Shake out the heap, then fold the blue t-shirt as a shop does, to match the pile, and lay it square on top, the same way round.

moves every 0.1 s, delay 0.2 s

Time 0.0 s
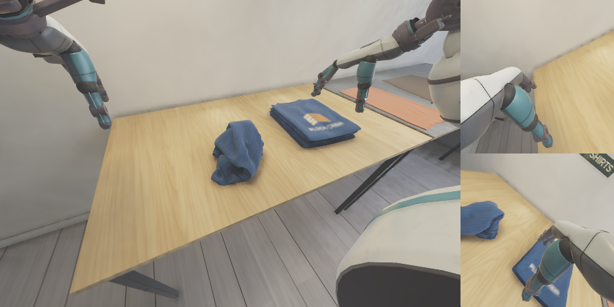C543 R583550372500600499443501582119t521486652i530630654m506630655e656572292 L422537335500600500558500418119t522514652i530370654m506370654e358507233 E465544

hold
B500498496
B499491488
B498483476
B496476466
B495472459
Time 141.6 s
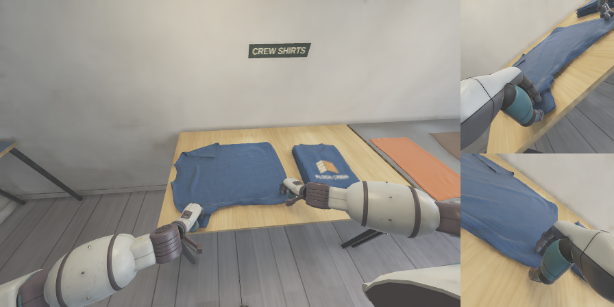C544 R569675352500600500491500600042t521527653i530589655m506589655e659572268 L459677324502599515486515402019t521461653i530422654m506422654e349609242 E495545

R500500502t500504500i500496500m500495500 L500502500t502486496i499509497m500504498
R500499502m500496500
Rt500506499i500496499m500498499 L500501499t500492497i500505498m500503499
R500500501t499500500i500499500m500499500 Lt500495499i500503499
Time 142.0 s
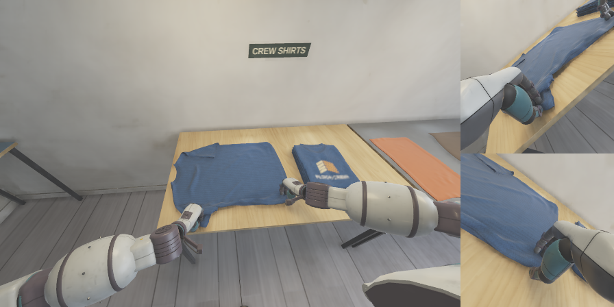C545 R569676352500600500491500600034t522531653i530585655m506585655e659572268 L459677323502599515486515402000t523449650i529430652m506426652e350609241 E495545

R500501502t500502500i500496500m500496500 L500502500t501493498i500505499m500503500
R499501502t500503500 L500503500
R499502502t500504500i500495500m500495500 L500503500t501493498i500507498m500503500
R500503502t500504500
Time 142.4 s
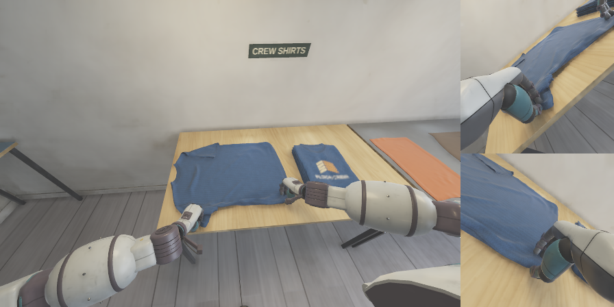C545 R568676353500600500491500600027t521534653i530581655m506581654e659572269 L459678324502599515486515402000t522447649i530430653m506429652e350609241 E495545

R500503502t500503500i500496500m500496500
R500503502t500503500
R500503502t500504500i500496500m500496500 Lm500501500
R500502502
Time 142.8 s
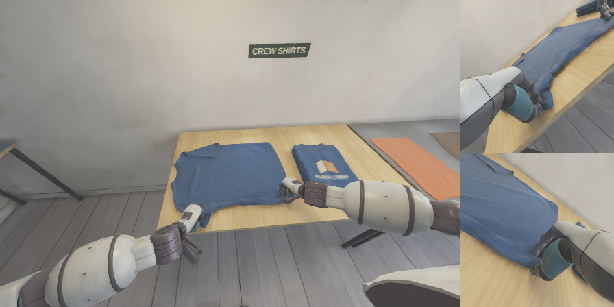C544 R568677354501600500491500600020t522537653i530577655m506577654e658573270 L459678324502599515486515402000t522446650i530430653m506431652e350609241 E495545

R500502502t500504500i500496500m500496500 L499502499t501489496i500510497m500502499
R499502502t500504500 Lm500503499
R499502502i500496500m500496500 Lt501487495i499512496m500503499
Rt500504500 L500503500t502486495i499513495m500503499
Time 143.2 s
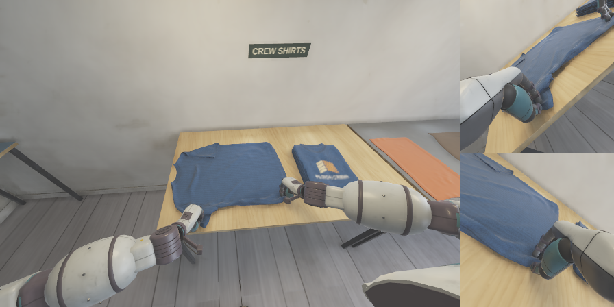C545 R568678355500600500491500600011t522541653i530573655m506573654e658574270 L459678323502599515486515402000t522445649i530430653m506432652e350609241 E495545

R500502501t499504500i500495500m500495500 Lm500503499
R500502501t499504500i500495500m500495500 Lt502486494i499514495
R500502501t500505500i500495500m500495500 L500502499t502486494m500504499
Rt500505500i500494500m500495500
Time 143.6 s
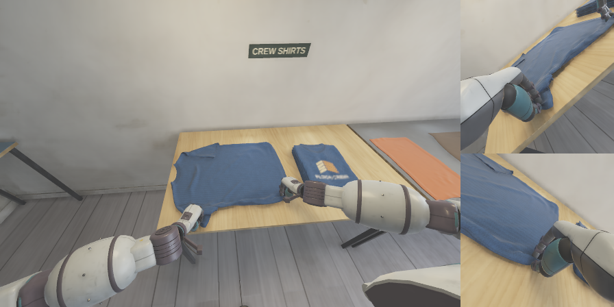C544 R568678355500600500491500600002t521545653i530567655m506568655e658574270 L459678323502599515486515402000t522445650i529430654m506433652e350609241 E495545

Rt500506500i500494500m500494500 L499503500t503485494i500515495
Rt500502499i500494499m500494499
Rt501512496i499492497m501496498 Li500515494m501504498
Rt502524492i499485494m501492496 Lt503484493
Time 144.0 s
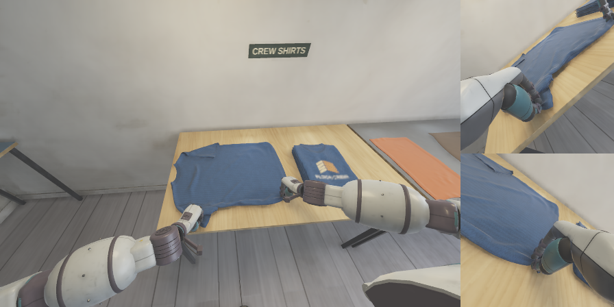C544 R568678356501600500491500600000t521545655i530564655m505564656e658574270 L459678323502599515486515402000t522445650i530430654m506434652e350609241 E495545

Rt503533488i498480491m501490495 Li499515494
hold
L500502500
Ri494483492
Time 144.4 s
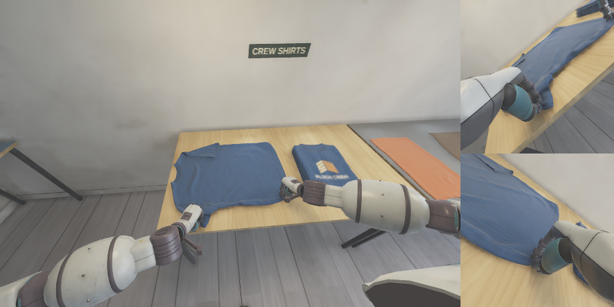C544 R568678355500600500491500600000t521547654i535561654m506563655e658574270 L459678323503599515486515402000t521445650i529430654m506434652e350609241 E495545

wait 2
Ri493486493
Ri492486494
hold
Ri494485493
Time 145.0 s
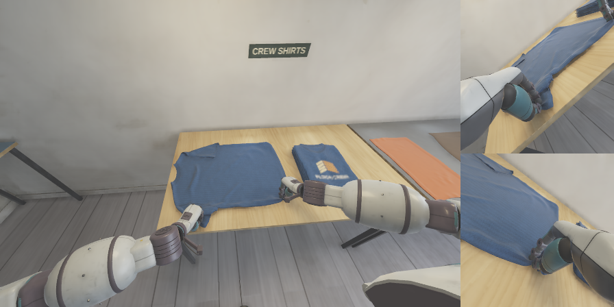C544 R568678355500600500491500600000t518548654i531561654m505563655e658574270 L459678323502599515486515402000t521445650i529431654m506434652e350609241 E495545

Ri501482492
hold
hold
hold
